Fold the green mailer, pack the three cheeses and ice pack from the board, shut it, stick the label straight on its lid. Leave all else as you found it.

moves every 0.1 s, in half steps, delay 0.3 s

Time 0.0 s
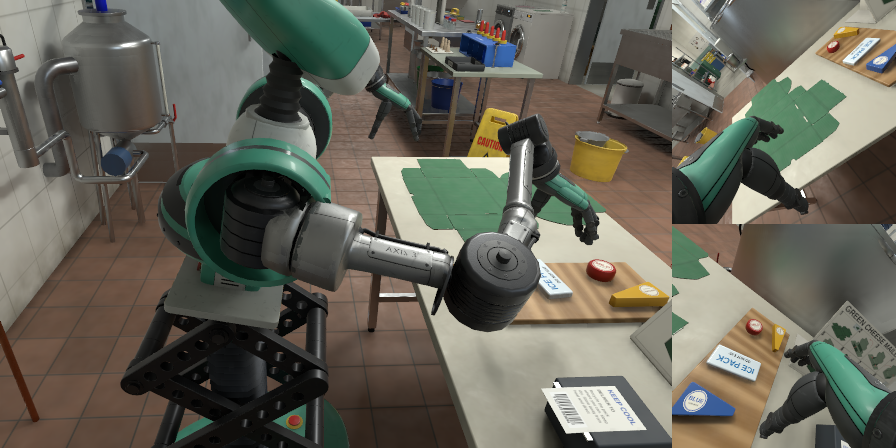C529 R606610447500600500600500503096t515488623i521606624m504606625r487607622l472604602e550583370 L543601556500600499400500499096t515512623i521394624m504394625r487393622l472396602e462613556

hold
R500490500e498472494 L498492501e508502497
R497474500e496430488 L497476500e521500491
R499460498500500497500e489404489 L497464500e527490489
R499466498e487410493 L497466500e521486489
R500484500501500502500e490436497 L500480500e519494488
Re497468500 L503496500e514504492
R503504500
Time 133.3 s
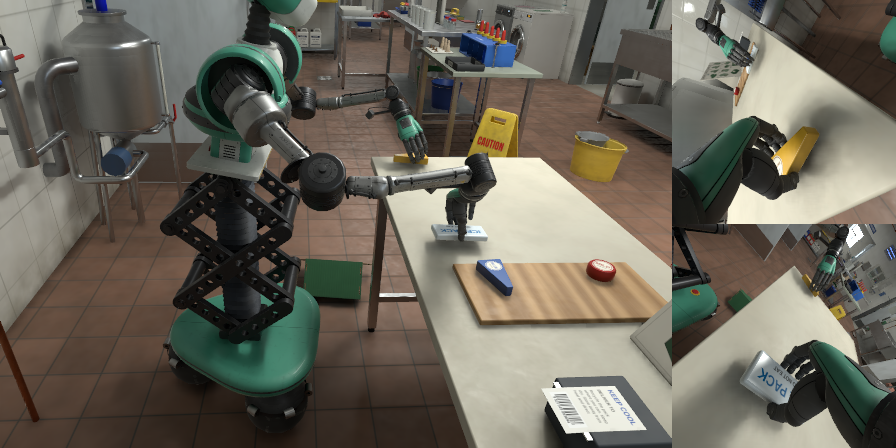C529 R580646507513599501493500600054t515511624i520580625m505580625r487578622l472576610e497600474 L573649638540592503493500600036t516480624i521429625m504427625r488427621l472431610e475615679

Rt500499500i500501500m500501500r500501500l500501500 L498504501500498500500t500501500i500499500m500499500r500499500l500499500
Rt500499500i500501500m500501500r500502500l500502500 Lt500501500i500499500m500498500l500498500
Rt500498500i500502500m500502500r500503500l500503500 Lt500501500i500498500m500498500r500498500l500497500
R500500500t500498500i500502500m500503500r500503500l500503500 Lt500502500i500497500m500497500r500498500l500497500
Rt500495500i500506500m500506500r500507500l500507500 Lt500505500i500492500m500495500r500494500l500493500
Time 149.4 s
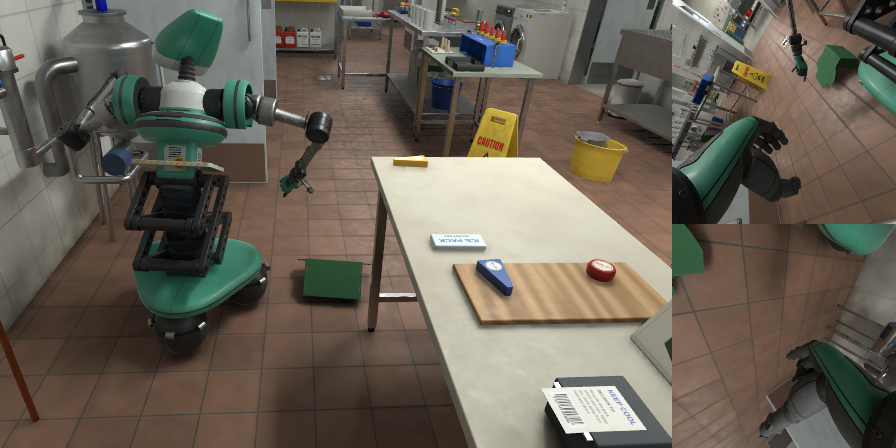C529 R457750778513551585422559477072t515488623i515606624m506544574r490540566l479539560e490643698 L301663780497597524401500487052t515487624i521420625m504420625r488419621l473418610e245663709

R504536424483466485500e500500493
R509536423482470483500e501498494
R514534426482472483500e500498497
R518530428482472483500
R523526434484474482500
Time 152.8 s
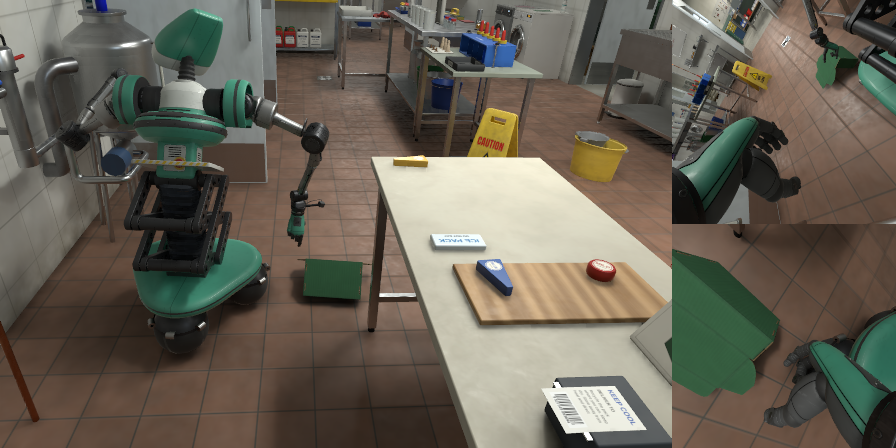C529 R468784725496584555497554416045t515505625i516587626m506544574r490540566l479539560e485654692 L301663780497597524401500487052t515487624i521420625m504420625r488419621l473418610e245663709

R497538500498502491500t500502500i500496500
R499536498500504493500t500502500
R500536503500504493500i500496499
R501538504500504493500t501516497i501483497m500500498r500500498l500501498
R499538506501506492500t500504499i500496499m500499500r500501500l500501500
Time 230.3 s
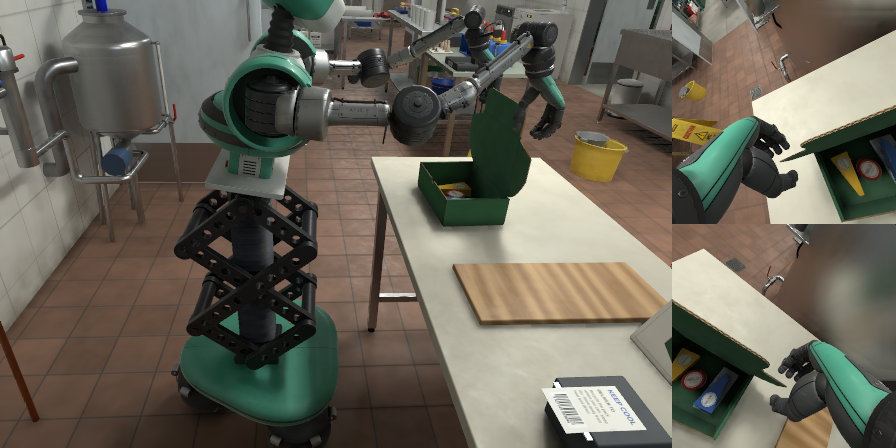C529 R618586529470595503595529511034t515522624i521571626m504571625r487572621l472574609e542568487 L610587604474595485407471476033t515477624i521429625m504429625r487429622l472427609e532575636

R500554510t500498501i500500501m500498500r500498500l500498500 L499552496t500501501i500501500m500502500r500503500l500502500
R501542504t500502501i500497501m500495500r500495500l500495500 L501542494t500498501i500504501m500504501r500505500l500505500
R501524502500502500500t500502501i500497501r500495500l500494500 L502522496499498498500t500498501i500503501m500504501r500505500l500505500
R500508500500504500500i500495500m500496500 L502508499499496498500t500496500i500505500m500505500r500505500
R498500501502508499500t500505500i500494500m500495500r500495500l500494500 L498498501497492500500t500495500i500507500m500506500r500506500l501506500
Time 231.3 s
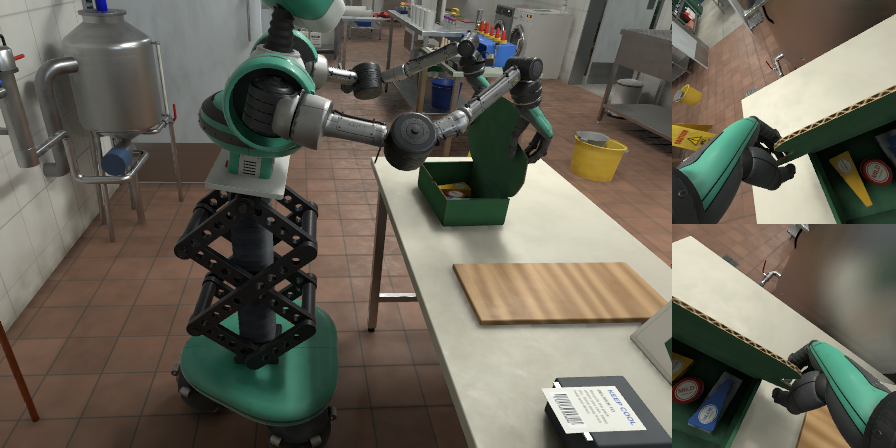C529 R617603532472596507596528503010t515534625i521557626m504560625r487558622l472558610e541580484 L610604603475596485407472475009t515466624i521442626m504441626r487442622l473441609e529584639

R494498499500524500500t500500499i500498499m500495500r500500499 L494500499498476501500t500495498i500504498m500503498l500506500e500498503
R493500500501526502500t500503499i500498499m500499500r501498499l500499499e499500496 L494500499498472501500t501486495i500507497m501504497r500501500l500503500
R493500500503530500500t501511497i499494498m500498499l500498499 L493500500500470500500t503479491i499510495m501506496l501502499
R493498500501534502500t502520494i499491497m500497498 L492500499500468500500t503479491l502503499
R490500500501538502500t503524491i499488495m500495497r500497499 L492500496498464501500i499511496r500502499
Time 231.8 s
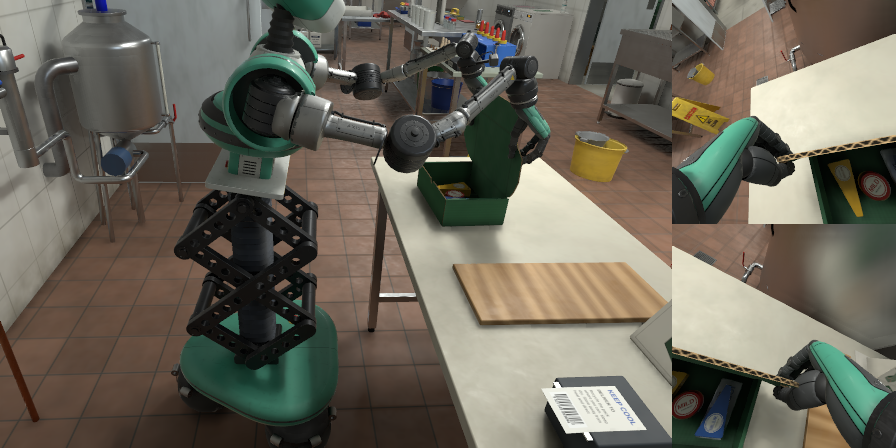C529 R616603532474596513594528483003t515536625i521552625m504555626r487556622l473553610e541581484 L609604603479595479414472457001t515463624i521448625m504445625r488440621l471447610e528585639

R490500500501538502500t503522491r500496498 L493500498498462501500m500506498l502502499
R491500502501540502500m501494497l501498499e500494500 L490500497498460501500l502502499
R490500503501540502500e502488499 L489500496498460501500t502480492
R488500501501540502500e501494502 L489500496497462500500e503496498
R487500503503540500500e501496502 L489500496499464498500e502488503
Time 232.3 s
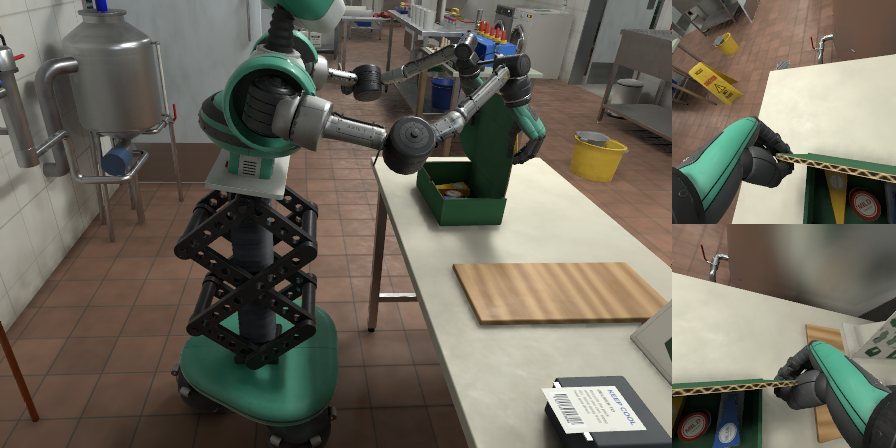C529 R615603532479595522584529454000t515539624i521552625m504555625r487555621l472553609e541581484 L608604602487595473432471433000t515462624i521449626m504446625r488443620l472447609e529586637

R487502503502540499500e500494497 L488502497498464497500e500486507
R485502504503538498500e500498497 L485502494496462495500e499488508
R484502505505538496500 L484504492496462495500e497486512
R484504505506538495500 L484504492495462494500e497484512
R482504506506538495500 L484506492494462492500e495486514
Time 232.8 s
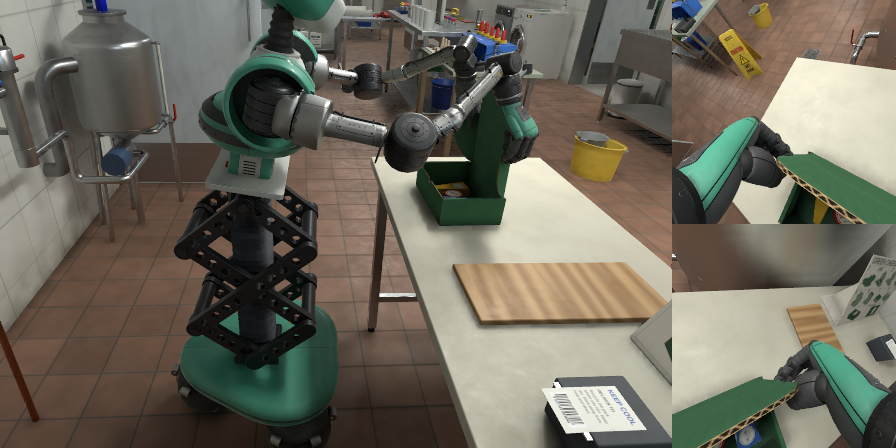C529 R612603533490595529563528428000t515539624i522552626m505554625r487555621l473553609e541580484 L605604600499595469457472414000t515462624i521449626m504446625r488443620l472448609e529584638

R482506506506538495500e499510498 L484506492494464492500e497490510
R483506508508538494500e501498494 L487506493494464495500e501490504
R486506508508538497500e502492496 L491506492493462498500e503492498
R489506509510538500500e502486499 L492506493492462499500e503488498
R489506511510538500500i498487494r500498499l500500501e503482498 L492506493490464497500e503486500
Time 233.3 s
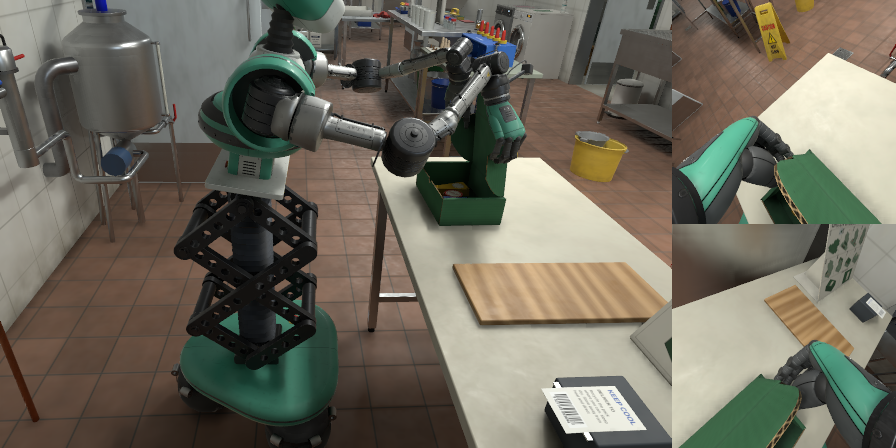C529 R608604534507594534537529412000t515539624i522552626m505555625r487555621l473552609e540582483 L602605598516593468485470406000t515462624i521449626m504446625r488443620l473448609e528580641

R487508510510534497500e501488494 L492506493492468493500e499486506
R486508508511528494500e500500490 L490508493493474490500e494490512
R482512506510518487500t502520492i499486494m500494497l500498499e493516478 L485512494495484484500e486502521
R478516504509510478500 L479516496497490477500e476516531
R470524500508504471500 L470524498500496470500e468524540
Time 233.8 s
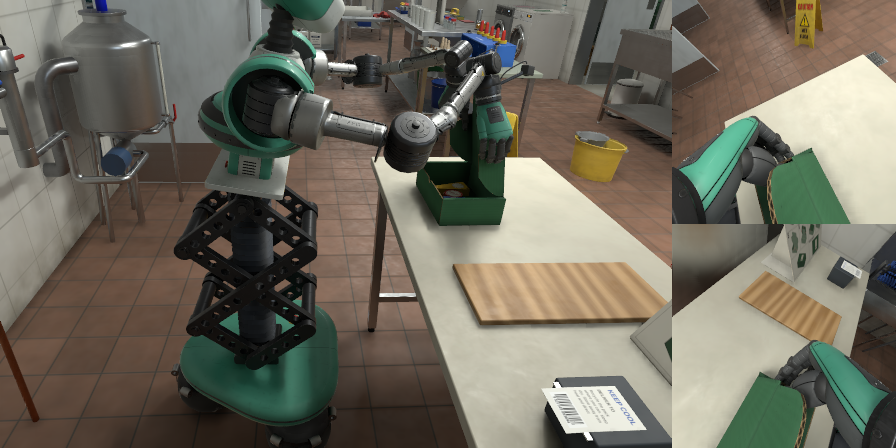C529 R606605535523591536510534407000t515539624i520553626m505555625r487555621l473553610e541579481 L600606596530591470512465407000t515462624i521449626m504446625r488443620l472448609e529577642

R464532500507500467500 L465532497500500464500t504479492i499510496e460526546
R464538500505496464500 L465536497503502462500e457528543
R469542499503496462500 L468538497503504462500e457534536
R472546499503494462500 L472540496503504462500
R474548500503494462500 L475542497505506464500
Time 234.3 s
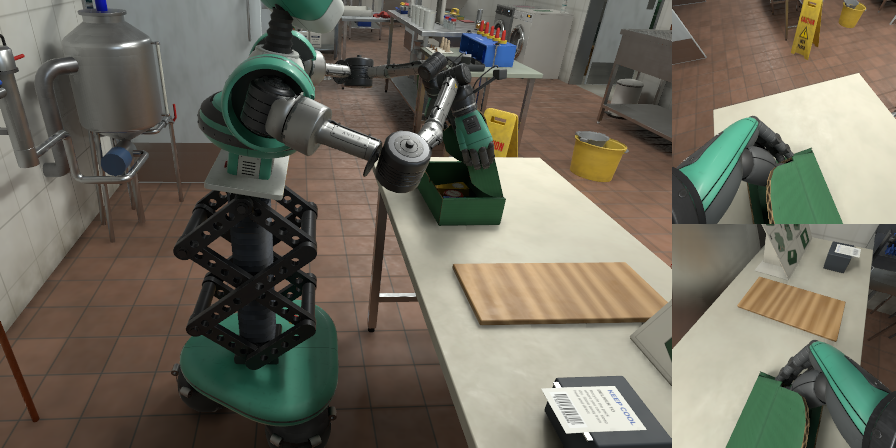C529 R598609535548579538515535408000t514539624i519552625m504555625r487555621l473551609e535588470 L592610596555579474506465407000t516462624i522449625m504446625r488443620l473448609e521582651

R477548500502492463500 L478540497506506462500
R479548499500492464500t504521492r501499500e460548471 L479538496506506462500
R482546499500494467500e456556479 L481536495506506465500
R484542499501494472500e458552485 L484530495505506471500
R491528502501494484500e473530491 L490516497504504482500
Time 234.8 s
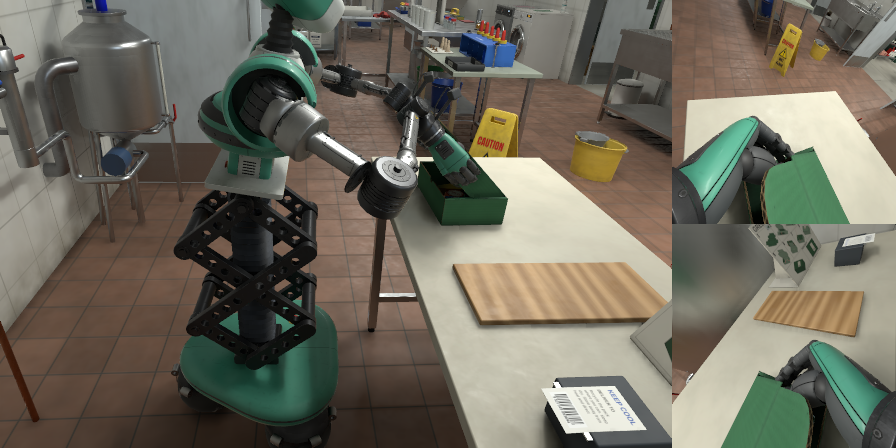C529 R592617534571558541530528409000t514539624i519552625m504555625r487555621l473551609e527597459 L586620595578558476491472404000t516462624i522448626m504446626r488443620l473448609e510593657

Lt503480492i498512495
hold
hold
R502508503 Lt503485494i498509496m500505497l500501500
Lt501495498i499503499m500502499l500501500
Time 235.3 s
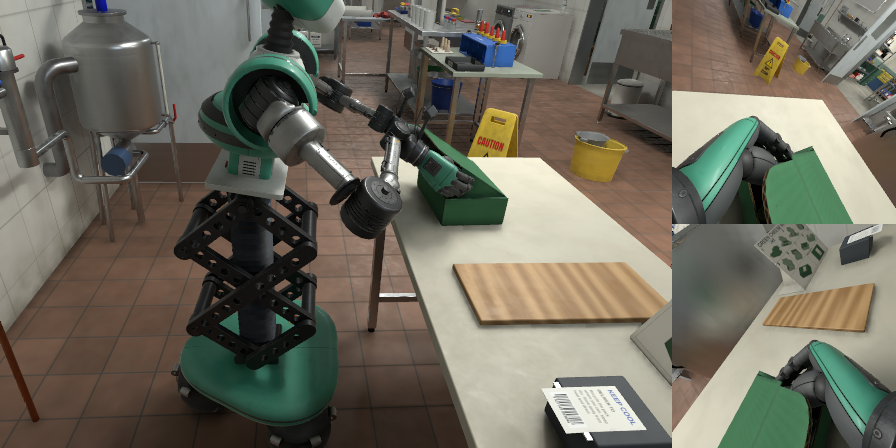C529 R589621533577547542535523409000t515539624i519552625m504555625r488555621l473551609e521604457 L584624595585548476486477404000t516461624i523448626m504445626r488443620l473449609e504601657

Lt500501500i500499500m500499500r500499500l500499500
Lt500501500r500498500l500498500
Lt500502500i500498500m500498500r500497500l500498500
Lt500502500i500498500m500498500r500497500l500498500
Lt500506500i500493499m500494499r500494500l499493500
Lt500509500i500485500m501490499r500491501l500483500
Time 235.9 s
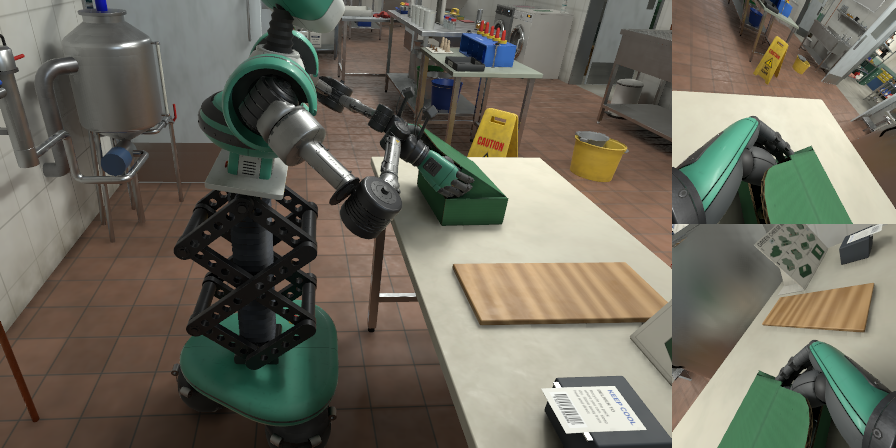C529 R589622534577547542535523409000t515539624i519552625m504555625r488555621l473551609e521604457 L584623595585547475485477404004t515463624i522445626m504443626r488441620l473447609e504601657

Lt500506500i499489499m500492499r500493501l501485499
Li499496499m500497500r500497501l501493499
Lr500501500
R502506503500498503500 Lr500502500
Li500501500m500501500
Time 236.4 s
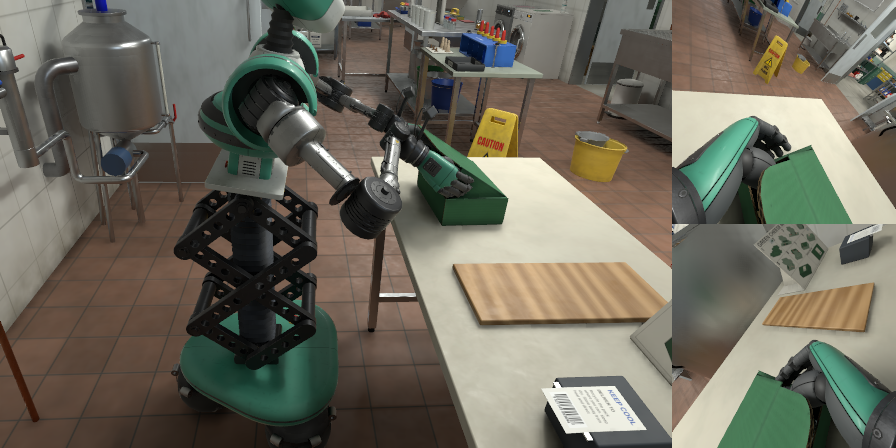C529 R589622534577547542535523409000t515539624i519552625m504555625r488555621l473551609e521604457 L584623595584548475485477404023t515471624i522433625m504433625r488432621l473431609e504601657

L498498501
L490494500e492512499
L464478500505504504500e477522500
Rt504520492r499500500 L440462498510508507500t500504500i500496500m500496500r500496500l500496500e468526502
L450458501515510509500t500510500i500491500m500490500r500491500l500491500e476518501
L472468504520512513500t500511500i500490500m500489500r500490500l500491500e490510500
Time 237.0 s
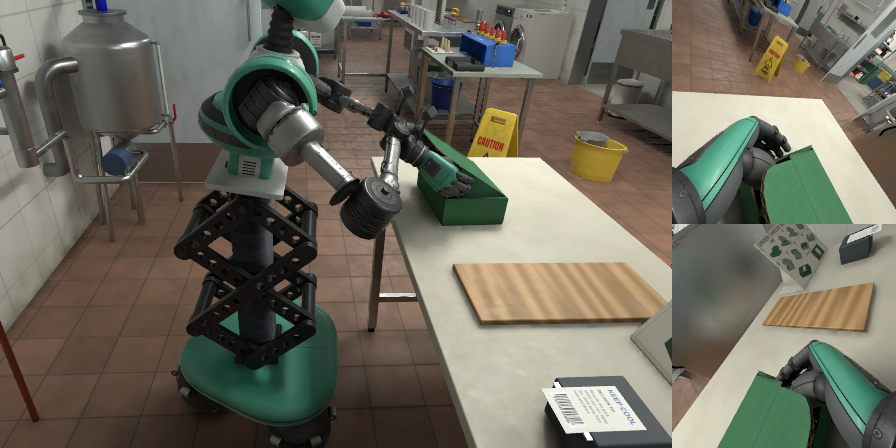C529 R589622534578547542535523409000t515539624i519552625m504555625r488555621l473551609e521604457 L581622594584549475484478404022t515472624i521434625m504435625r488434621l473431609e502603657

L493476508528516516500l500493500e505494504
L505480514534520522500
L511480517541522527500
L511480521546522530500e527456509
L514482525550524532500e527452509
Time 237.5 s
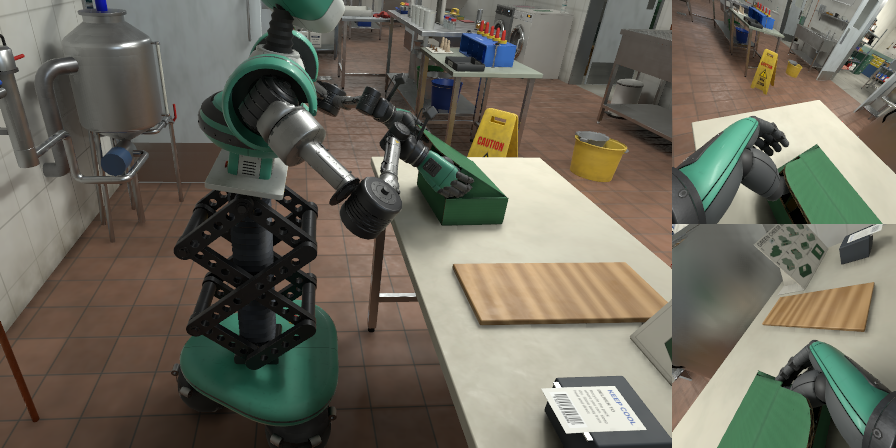C529 R589622534578547542535523409000t515539624i519552625m504555625r487555622l473551609e521604457 L573614596573565476473495404044t515483624i522424625m504423625r488423621l473421609e500603658

R503506500 L515484526551526534500e525456509
L514488525551528534500
L516488523550530532500t500500501
R503504500 L516490521548532529500
Rl499500500 L515492519542534525500
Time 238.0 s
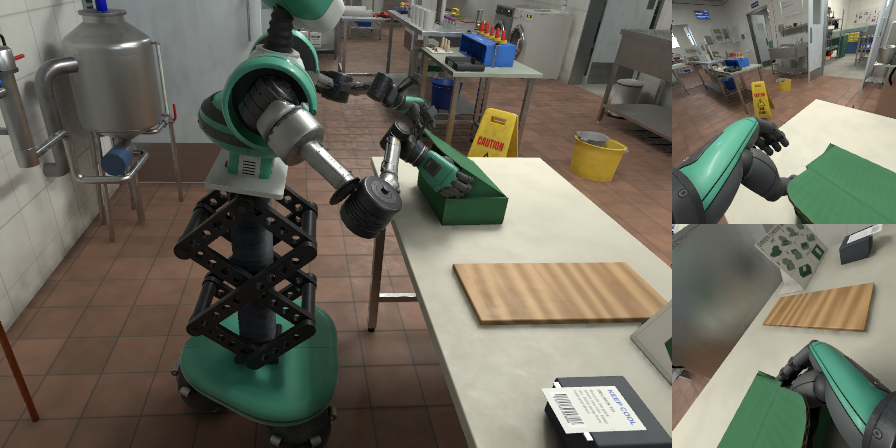C529 R589622534577547542535523409000t515539624i519552625m504555625r487555622l473551609e521604458 L575610603547588496450523417045t515484624i522424625m504423625r488423621l473421609e506593659

L514496515536536520500
L513498507527540515500t500502499i499497500m500498500r500497500l500497500
L515498503517544512500t500507499i499492500m500493500r500492500l500493500
L517500502510548510500
L520500503505552509500t500505500
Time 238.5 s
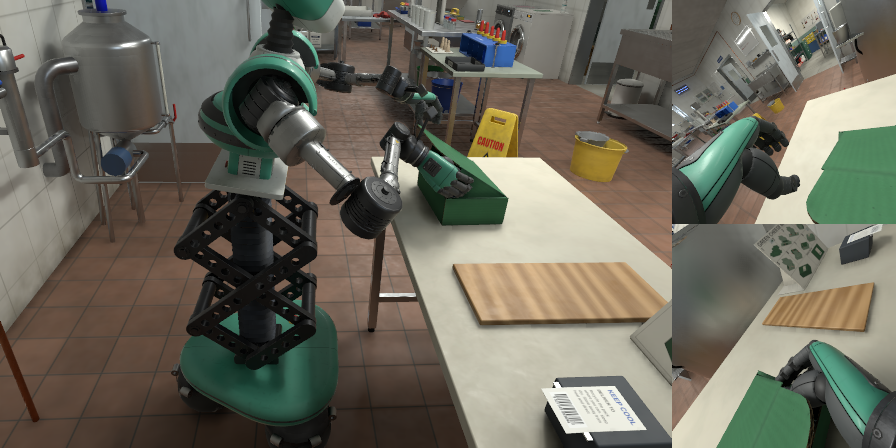C529 R589622534577547542535523409000t515539624i519552625m504555625r487555622l472551609e521604458 L578609608530594517422535448046t515484625i521423625m504422625r488422621l473420609e506586662

L523502500500556510500
L527502502499558511500
L528500501497560510500
L530500502495562509500
L528500504495564509500e479476511
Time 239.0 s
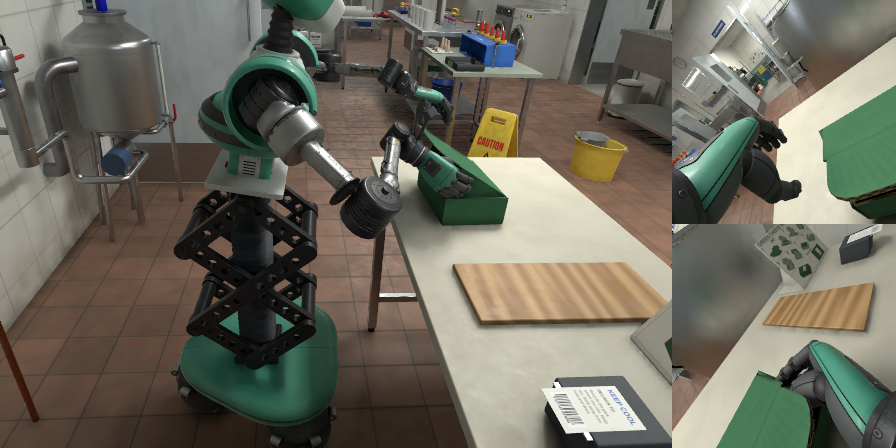C529 R589622534577547542535523409000t515539624i519552625m504555625r487555622l472551609e521604458 L584609608527596508404528491060t515491624i521416625m504416625r488415621l473413609e495580670

Rt503519493l500498500 L525500503495564509500
L523500500495564506500
L520506490495566504500
L517518479498568501500
Rr501497499l501498499 L513538457498564501500
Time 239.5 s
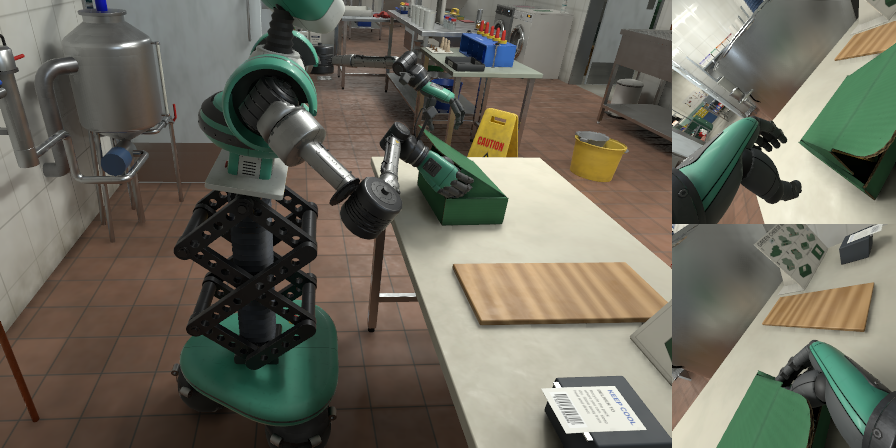C529 R589622534577547542535523409000t515539624i519552625m504554625r487555622l472551609e521604458 L590609608519598492412521544060t515491624i521416625m504416625r488415621l473413609e491575672

L509554443500558500500
L499552450500536500500
L488540469500516500500
L489522486
hold
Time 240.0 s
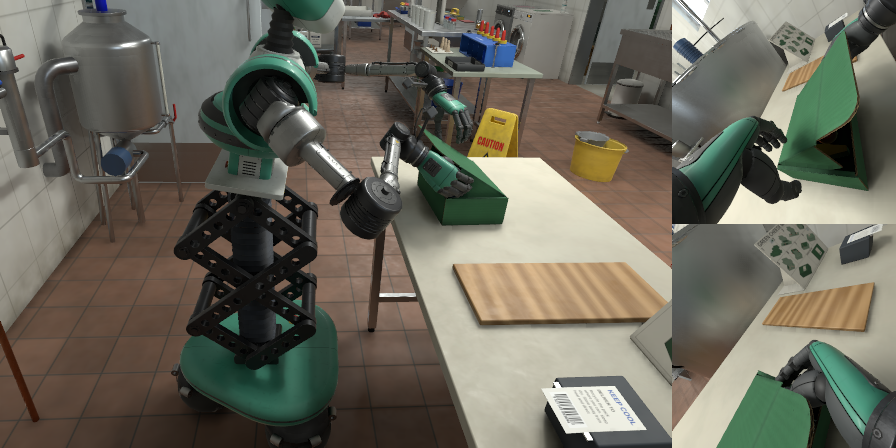C529 R589622534577547542535523409000t515538624i519552625m504554625r488554621l472550609e521604458 L592619598511598483444520580060t515491624i521416625m504416625r488415621l473413609e502583666

Li502500501
Li502501501
Rt503515495i500489496m500496498r500499500
Rt501505499i501497499m500499500l500499500
Rt500499500i500501500m500501500r500501500l500501500 Li502502500
Rt500499500i500501500m500501500
Rt500499500i499502500m500502500r500502500l500503500
Rt501499500i499502500m500503500r500503500 Li502502500
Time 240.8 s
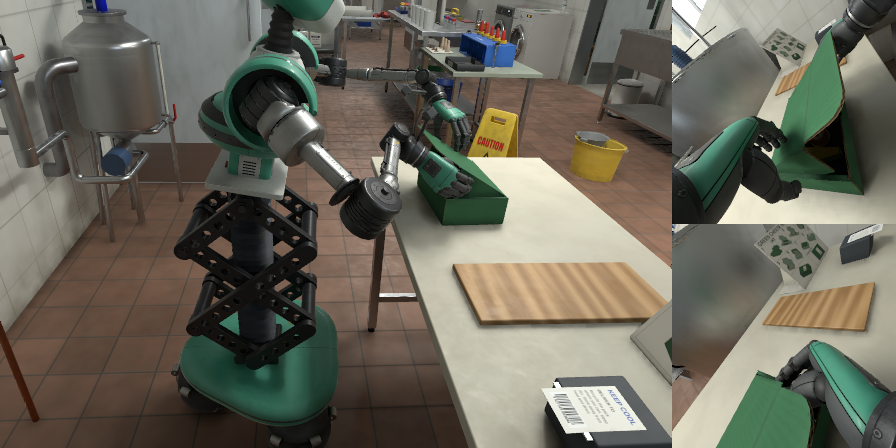C529 R589622534577547542536523409001t514537625i520553626m504554625r487554622l472550609e521604457 L591621596512598482445522581060t515491624i520415625m504416625r488415621l473413609e501584666

Rt501495500i499507500m500506500r500505500l499506500
Rt501490499i501512499m500509500r500510500l499515500
Rt501490499i502509499r500508500l500511500
Rt501491499i502505500l500509500
Rl501504500 Li502501501
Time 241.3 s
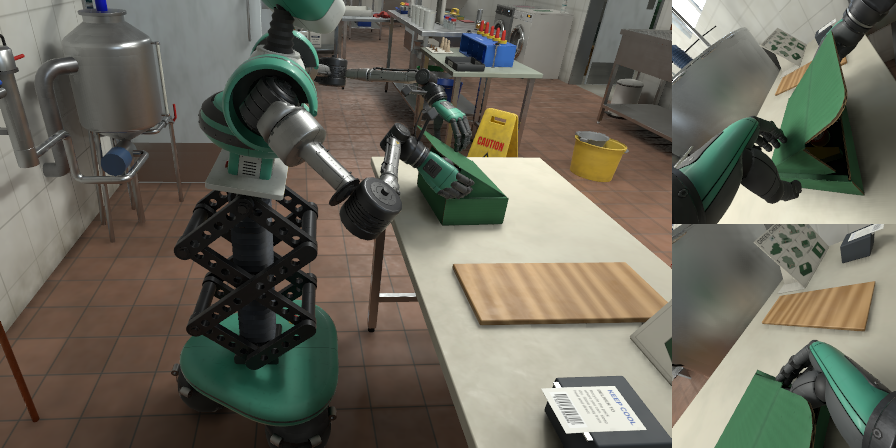C529 R589623534577548543536524410011t515534625i519558625m504560625r487559621l472555609e521604457 L591621596512598482445521581060t515491624i521415625m504416625r488415621l473413609e501584666

Rt500496500
hold
R500496503t500499501
R494492502497500500500t500500501e495512506
R469476499493498500500t500501501e484522505 Li502501500
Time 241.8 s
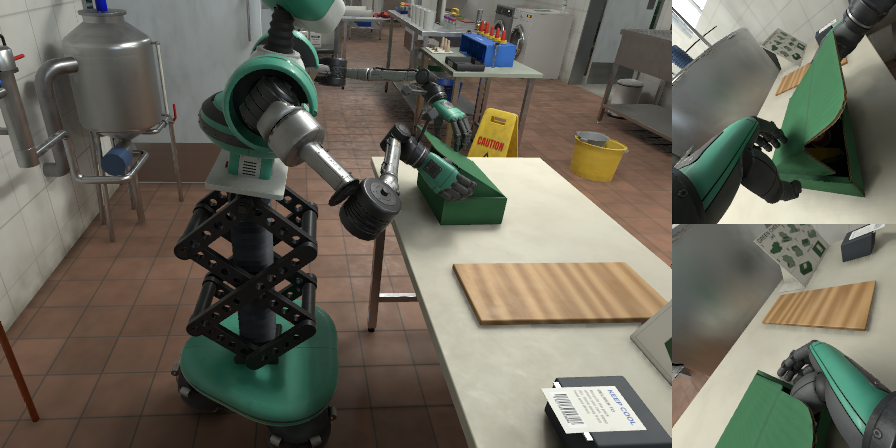C529 R589623534576547544536524410027t515524623i521566625m504566625r487566621l473568609e521604457 L591620596512598482445522581060t515491624i521416626m504416625r488415621l473413609e501584666

R442460497488496504500t500498500i500504500m500504500r500504500l500504500e478528504
R434452496483492508500e482526506
R440454498479486509500t501497500e492514506 L497506500i501501500
R450456501474478512500 L500502500
R455458504471468518500t501500500
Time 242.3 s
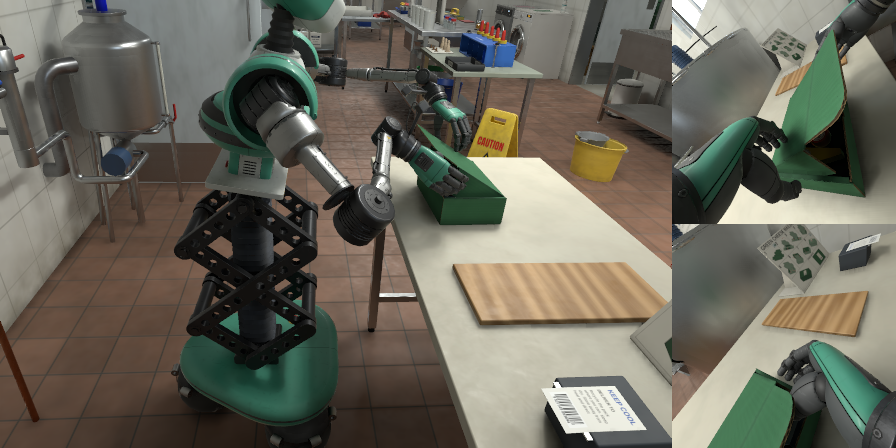C529 R580617533574552543539519410031t515523624i521568625m504569625r487569621l473571609e517609457 L591621596512598482445522581060t515491624i522415626m504416625r488415621l473413609e501584666

R456460509467460523500t500502500e525458486 L503498500i500502499
R457460510465454527500e529450488 L503498500
R463460514464450525500t499502500e529452495 L506496501i499501500
R466462518464448522500e530446497 L507494502
R471464522466450518500t500501500e535430496 L508492501i499500500
